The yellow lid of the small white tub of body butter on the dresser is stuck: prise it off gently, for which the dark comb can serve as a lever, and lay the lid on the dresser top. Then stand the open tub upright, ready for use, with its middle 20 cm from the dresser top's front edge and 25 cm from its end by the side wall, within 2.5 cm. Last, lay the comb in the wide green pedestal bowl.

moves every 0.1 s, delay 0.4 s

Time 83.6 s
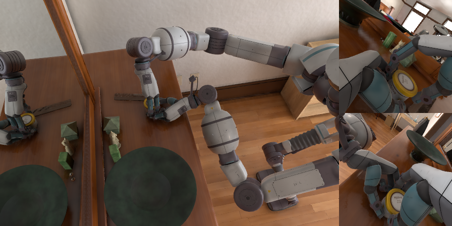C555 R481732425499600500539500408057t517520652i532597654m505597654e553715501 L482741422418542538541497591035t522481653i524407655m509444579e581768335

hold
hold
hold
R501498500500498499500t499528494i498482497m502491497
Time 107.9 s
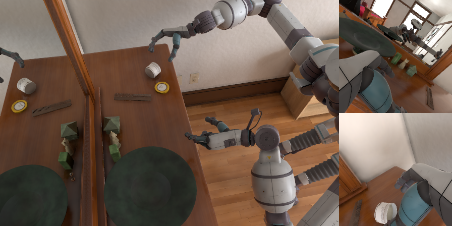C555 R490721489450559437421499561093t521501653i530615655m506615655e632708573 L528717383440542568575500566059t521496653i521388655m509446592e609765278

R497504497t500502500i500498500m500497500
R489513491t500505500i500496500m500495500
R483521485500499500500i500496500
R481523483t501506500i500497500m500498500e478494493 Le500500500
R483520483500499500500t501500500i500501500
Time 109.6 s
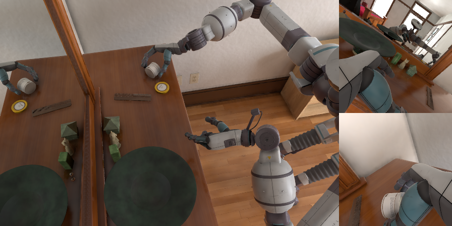C555 R479734478450559436421500562079t522508653i530607655m506607655e618705568 L528717383440542568575500566059t521496653i521388655m509446592e609765278

Rt500504500i500495500m500495500
Rt500504500i500495500m500495500
Rt499504500i500495500m500495500
Rt500504500i500495500m500495500
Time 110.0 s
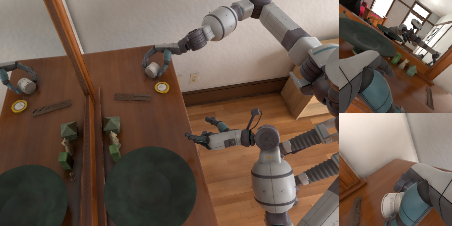C555 R480734479450559436421500562069t522513653i530603655m506601655e618705568 L528717383440542568575500566059t521496653i521388655m509446592e609765278

Rt500504500i500495500m500500499
Rt500500499i500499500m500499500
Rt500510499i500494499m500496499
Rt501523496i500486497m500491498
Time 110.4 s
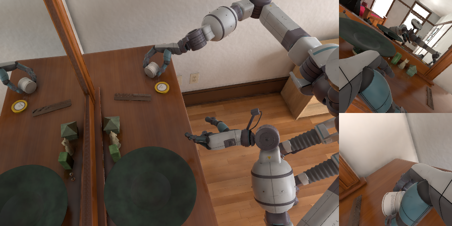C555 R480734479450559436421500562059t521517653i530596655m506596655e618705568 L528717383440542568575500566059t521496653i521388655m509446592e609765278

Rt503534493i500479495m500488497
hold
Rt503534493i499478496m501487497
hold
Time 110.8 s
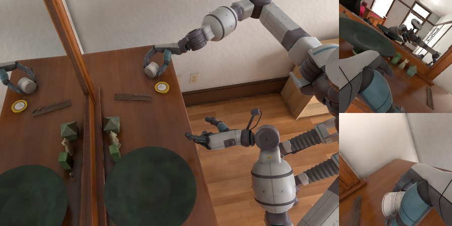C555 R480734479450559436421500562056t521517653i530594655m506594655e618705568 L528717383440542568575500566059t521496653i521388655m509446592e609765278

hold
hold
R499490500506499497500
R498480499512498494500
R495478496515497492500
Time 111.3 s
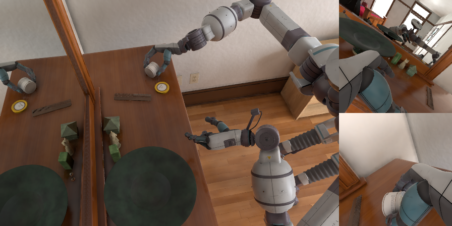C555 R480734479450559436421500562054t521518653i530593655m506593654e618705568 L528717383440542568575500566059t521496653i521388655m509446592e609765278

R494486495516496492500
R492492494516496492500
R491496495516496492500e475480484
R490497494516497492500e473480482
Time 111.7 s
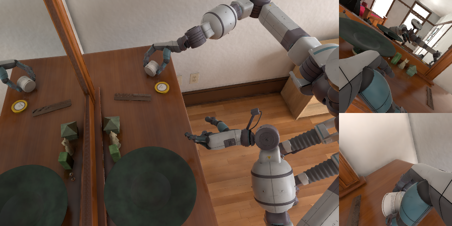C555 R479730479454568442420498560054t521518653i529593655m506593654e614702566 L528717383440542568575500566059t521496653i521388655m509446592e609765278

R490497493517497492500
R490499493517497491500
R489500493517496491500
R490501493516496492500
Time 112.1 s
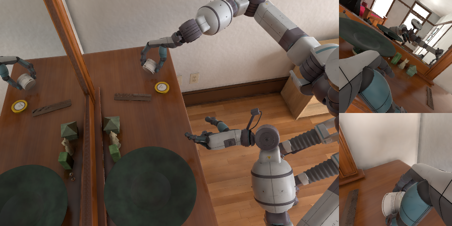C555 R476728477466584457416494554054t521518653i529593655m506593654e604695560 L528717383440542568575500566059t521496653i521388655m509446592e609765278

R490501493516497492500
R490501493517497492500
R489501493517496492500e475480472
R489501493517496492500
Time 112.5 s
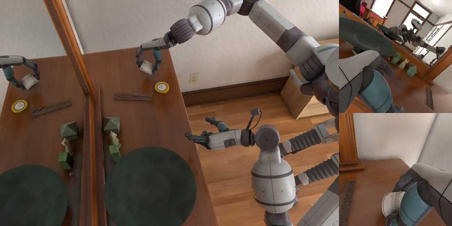C555 R472728475480595477413493548054t521518653i529593655m506593654e592688551 L528717383440542568575500566059t521496653i521388655m509446592e609765278

R490500493516497492500
R490502492516497492500
R490503493517497492500
R490503493517496492500
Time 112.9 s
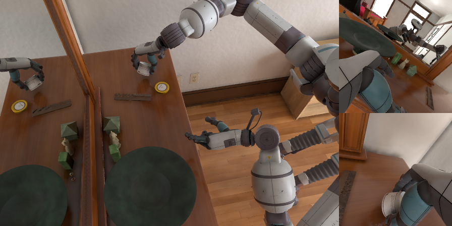C555 R468730474492600499410493542054t521518653i529593655m506593654e582681540 L528717383440542568575500566059t521496653i521388655m509446592e609765278

R490502493517496492500
R490503493516496492500e480490466
R490503492516497493500e482488465
R490503493517497493500e482491464
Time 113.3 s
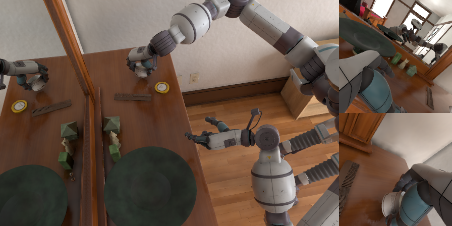C555 R465731472503597523407495536054t521518653i529593655m506593654e572676527 L528717383440542568575500566059t521496653i521388655m509446592e609765278

R491502493516496493500
R495502495510497495500
hold
R500499501
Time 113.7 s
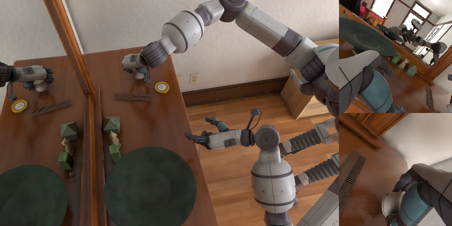C555 R461732470512589545405498531054t521518653i529593655m506593654e564672513 L528717383440542568575500566059t521496653i521388655m509446592e609765278

hold
R500501499
R501507499
R502511500
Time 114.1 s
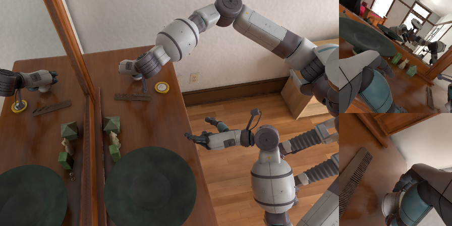C555 R459732469516582556404500528054t521518653i529593655m506593654e562672508 L528717383440542568575500566059t521496653i521388655m509446592e609765278

R502511500
R501508499
R501505499
Rt503526496i500484497m500491498
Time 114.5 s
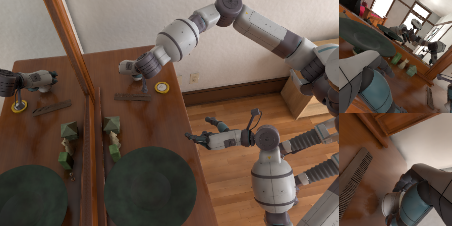C555 R459734469516582555404500527054t521518653i529593655m506593654e561673508 L528717383440542568575500566059t521496653i521388655m509446592e609765278

Rt501509499i500495499m500497499
R500500500t499500500i500501500m500501500
Rt499500500
Rt499499500m500501500
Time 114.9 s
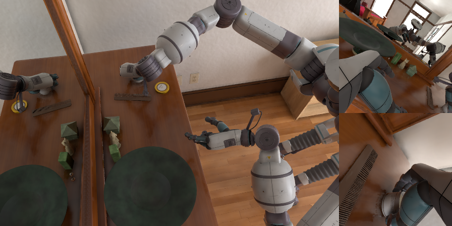C555 R460737469516582555404500528054t521518653i530593655m506593654e561674509 L528717383440542568575500566059t521496653i521388655m509446592e609765278

Ri500501500
Rt500498500i500503500m500503500
Rt500495500i500508500m500507500
Rt500492500i500510500m500509500
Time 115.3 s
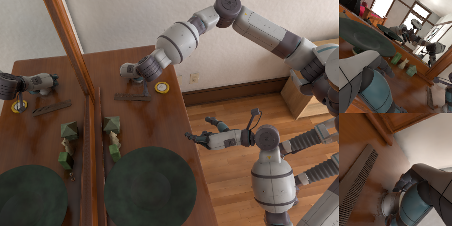C555 R460737469516582555404500528058t522516653i530595655m506595655e561674509 L528717383440542568575500566059t521496653i521388655m509446592e609765278

Rt500492500i500510500m500510500
R500500500t500496500
Rt500499500
hold
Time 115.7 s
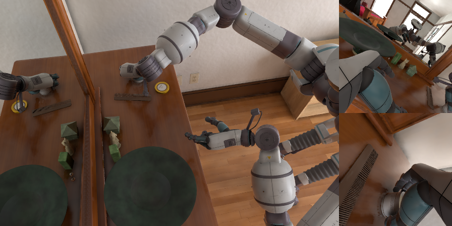C555 R460737469516582555404500528070t521511653i530602655m506601655e561674508 L528717383440542568575500566059t521496653i521388655m509446592e609765278

hold
R499488498
R499476496e501488494
R499468494e502483492
R499468495
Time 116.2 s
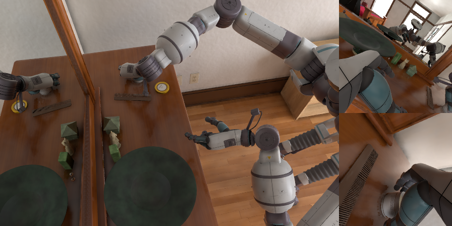C555 R460737469516582555404500528080t521507653i530608655m506608655e561674508 L528717383440542568575500566059t521496653i521388655m509446592e609765278

R499467495
R499468496
R499479498
R500492499
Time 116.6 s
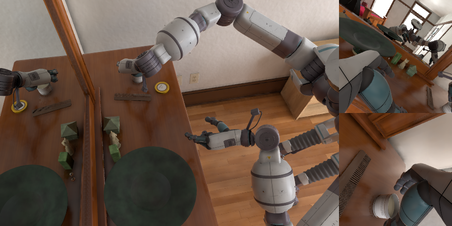C555 R459726467516582555404500527080t521507653i530608655m506608655e562669506 L529717383440542568575500566059t521496653i521388655m509446592e609765278

hold
hold
hold
hold
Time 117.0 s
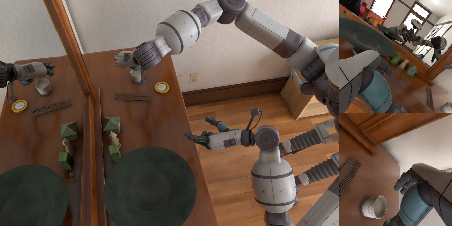C555 R459717466516582555404500527080t521507653i530608655m506608655e562666505 L529717383440542568575500566059t521496653i521388655m509446592e609765278

Ri500501500m500499500
Rt500495501i498507501m500485495
Rt500488500i495514500m501459475
Rt500482499i493517498m502452454
Rt500484498i494513497m502466451
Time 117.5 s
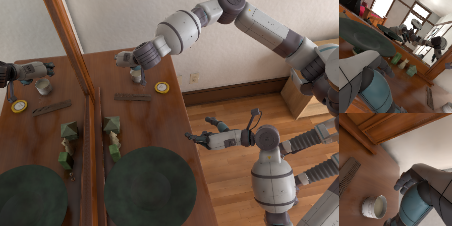C555 R459717466516582555404500527080t521507653i530608655m506608655e562666505 L529717383440542568575500566059t521496653i521388655m509446592e609765278

hold
Rm501496487
Rm501499493
Ri500501500m500500495
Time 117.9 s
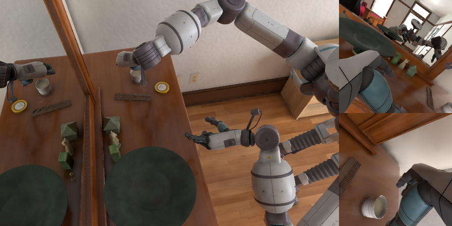C555 R459717466516582555404500527082t521489653i523626654m508557610e562666505 L528717383440542568575500566059t521496653i521388655m509446592e609765278

hold
R500500499498498500500t500503501i499490502
R500499497494492499500t500506501i499488502m500500499
R500499495490486498500t500509501i500490501e510502522
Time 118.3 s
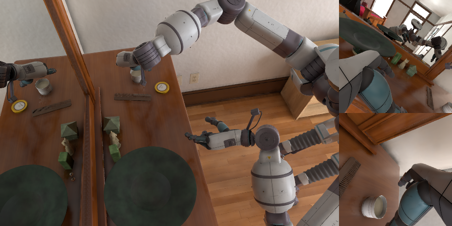C555 R459717466516582555404500527085t521486652i522630653m509554594e562666505 L528717383440542568575500566059t521496653i521388655m509446592e609765278

R500499494489484498500t500510501i500493500e511504524
R500499494488484498500t500510500i500492500e510507524
R500500494488484497500t500511500i500490500e510510524
R499499495487483498500t500511500i500489498e509510523
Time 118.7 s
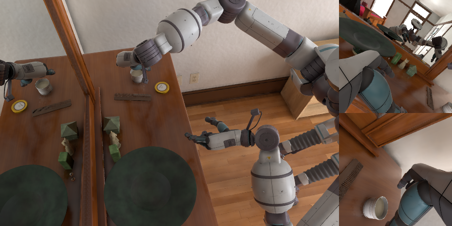C555 R459717464511585551402503517073t521492653i521618655m508554593e564667509 L528717383441542569575500566059t521496653i521388655m509446592e609765278

R499500494487483498500t500510499i500489492
R500500495488484498500t501510495i502490487
R499501494488484498500t502511487i501496492
R499500494487484498500t502510483i501497492
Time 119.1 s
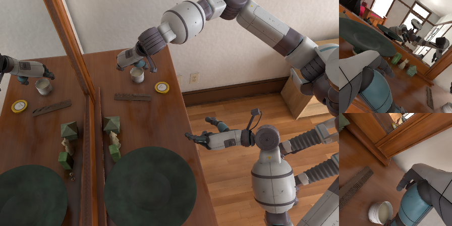C555 R458717461504592538400507493054t521506653i521606654m508554593e568670519 L528717383441542569575500566059t521496653i521388655m509446592e609765278

R499500495487484497500t502507492i501497497
R499500495488484497500t499506502i502489492m500500498
R498500495488483498500t499500500i501499497m501500500e502513508
R498501494488483498500t500502497i500500501
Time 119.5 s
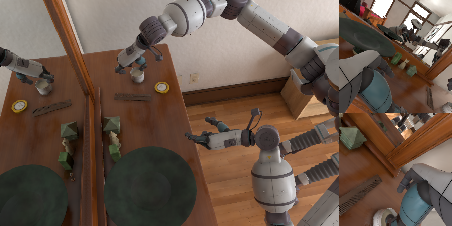C555 R458717458499597523405506469035t523520642i523596642m508554593e571676526 L528717383441542569575500566059t521496653i521388655m509446592e610765278

R498501494490483498500t501499494i500504499m500500501
R499502493493483498500t501499496i500502499
R499503491496481499500
R499503490498480500500
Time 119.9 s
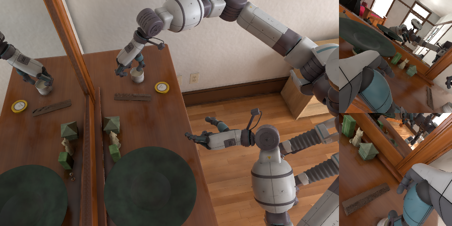C555 R457717455499600506415502447029t523524639i524592637m509554592e572682529 L529717383440542568575500566059t521496653i521388655m509446592e609765278

R498503490499480500500e490507487
R498502491499481500500e489504485
R498502491499481500500
R499503490499480500500
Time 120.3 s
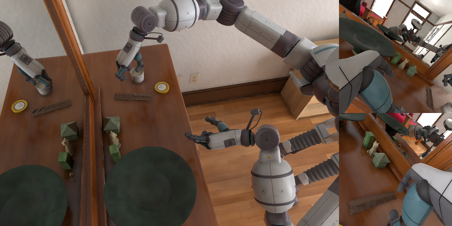C555 R457718451499600500433499426030t524523635i524593636m508554593e569687526 L528717383440542568575500566059t521496653i521388655m509446592e609765278

R499503490499480500500
R499504490499480500500
R499506491500480500500
R499509490500481500500e486503474
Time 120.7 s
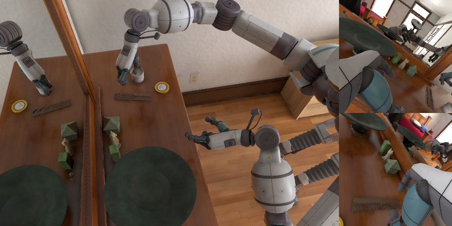C555 R456718447499600498456498410030t524523635i524594636m508554593e563689520 L529717383440542568575500566059t521496653i521388655m509446592e609765278

R499516491500481499500e487505473
R499523493500484499500e490509478
R499536496500491499500e495517491
R499533499
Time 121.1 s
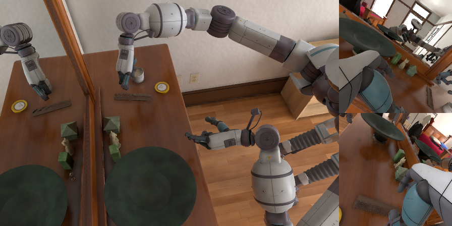C555 R456721443499600497483497401030t524523635i524594636m508554593e558692510 L528717383440542568575500566059t521496653i521388655m509446592e609765278

R500520501500500500500
hold
R500499499
hold
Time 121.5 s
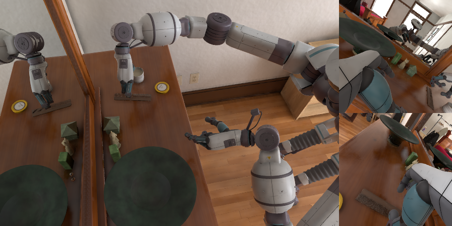C555 R455733441500600496498496400030t524523635i524594636m508554593e555697505 L528717383440542568575500566059t521496653i521388655m509446592e609765278

R501505499
R503514497500502500500
R504520495
R503520496500502500500
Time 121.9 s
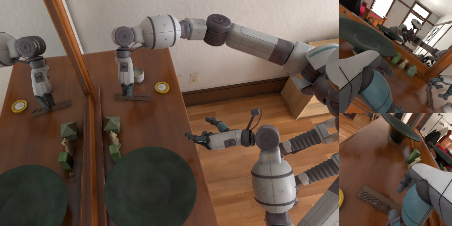C555 R455734441500600496498496400030t524523635i524594636m508554593e555698505 L529717383440542568575500566059t521496653i521388655m509446592e610765278

R501516498
R500514500
R500510500
hold
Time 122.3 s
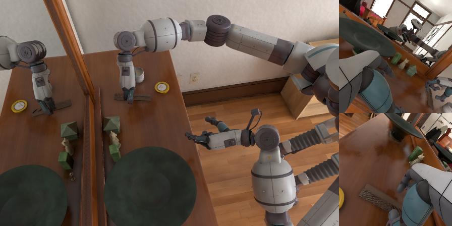C555 R457741440500600497496497400030t524523635i524594636m508554593e556702508 L528717383440542568575500566059t521496653i521388655m509446592e610765278

hold
hold
Rt500502499i500497499
Rt501504499i501495499
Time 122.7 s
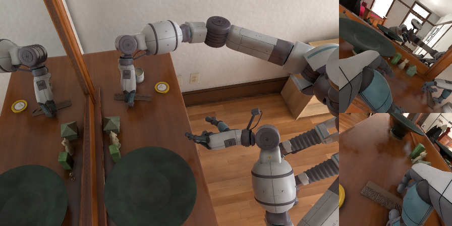C555 R457744440500600496495496400030t524523634i524594636m508554593e556703509 L529717383440542568575500566059t521496653i521388655m509446592e610765278

hold
R500504500i501495500
Rt500505500i500495500
Ri500495500
Ri500495500
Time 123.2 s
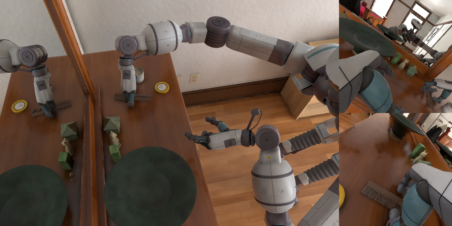C555 R457744440500600496495496400026t524526633i525590635m508554593e556704509 L529717383440542568575500566059t521496653i521388655m509446592e610765278

Rt500503501i500496501
Rt500498500i500500501
Rt500501499i500498499m500500498
Rm500499496
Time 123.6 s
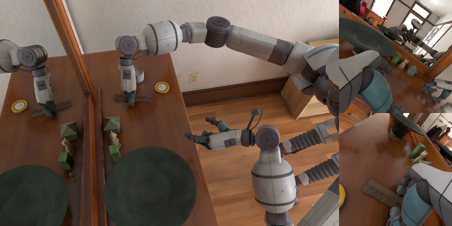C555 R457744440500600496495496400019t524530633i525584635m508554593e556704509 L529717383440542568575500566059t521496653i521388655m509446592e610765278

Rt500503499i500497499
Rt500503500m500500496
Rm500500496
hold
R499502500t501504499i501494498m500500496
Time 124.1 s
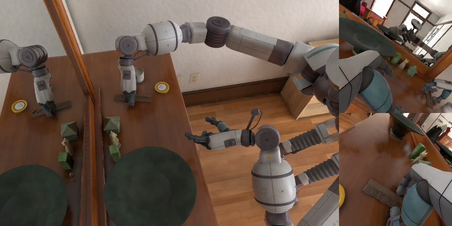C555 R457744440500600496495496400019t524530632i525585635m508554589e556704509 L529717383440542568575500566059t521496653i521388655m509446592e610765278

R499498500i501493498e499495499
R499494500t501506499i501492498m500501497
R500491499t500507498i501491498
R502485495t500508497
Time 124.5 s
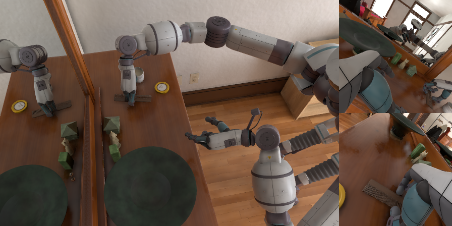C555 R457744440500600496495496400018t524530633i525585635m508554585e556704509 L529717383440542568575500566059t521496653i521388655m509446592e610765278

R504475484t500509497i502490497m500501499
R506466474501500500500
R507462468t501510496i502489495m500500498e495478485
R507461467502500500500e495477482
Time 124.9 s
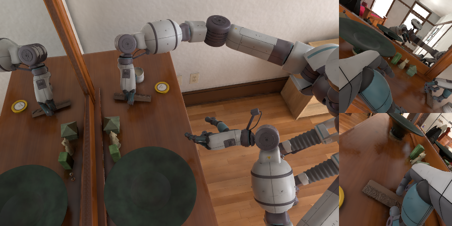C555 R457741439500600496495496400019t524530634i525584636m508555582e556701508 L528717383440542568575500566059t521496653i521388655m509446592e609765278

R507461468e495479481
R507462467t501511496i502488495m500501499e497479481
R508466466501500500500e496481479
R509469461e495482476
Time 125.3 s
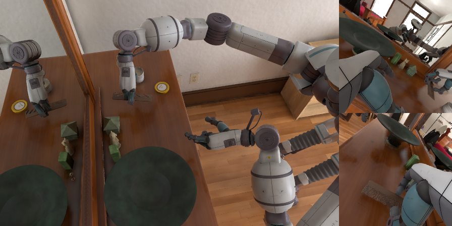C555 R459726427500600498495498400019t524530634i526584636m509555580e554694503 L528717383440542568575500566059t521496653i521388655m509446592e609766278

R510477456e495484475
R510481452
R511491449
R512494447e495495474
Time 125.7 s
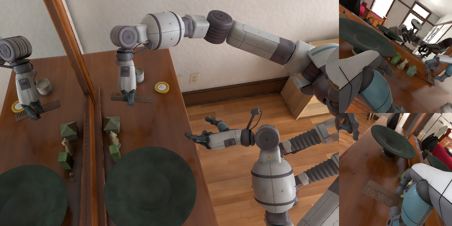C555 R463712413500600500495500400019t525530634i526584636m508556579e552686494 L529717383440542568575500566059t521496653i521388655m509446592e610765278

R513500447e495496474
R512501447e496494472
R512502447
R512503447
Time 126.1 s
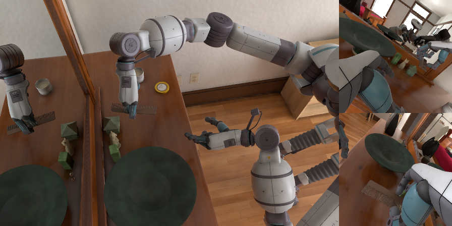C555 R467706392500600500495500400019t525530634i526584636m508556579e550682483 L528717383440542568575500566059t521496653i521388655m509446592e609765278

R512502447
R512502447e498497464
R512501447e500495463
R513501447e501495462
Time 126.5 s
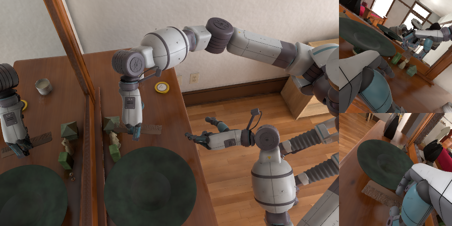C555 R472707370500600500496500400019t525530634i526584636m508556579e548680470 L528717383440542568575500566059t521496653i521388655m509446592e609765278

R513502446e502496459
R512502447
R512502447500500501500
R510502455
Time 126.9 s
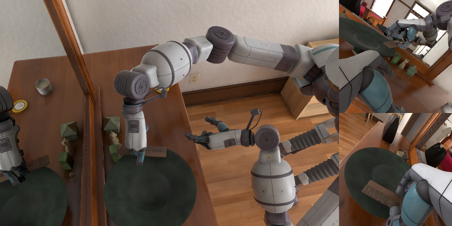C555 R477707348501600500496500400019t525530634i526584636m508556579e548679454 L528717383440542568575500566059t521496653i521388655m509446592e609765278

R507501474
R502500493
L500500502
R499500502
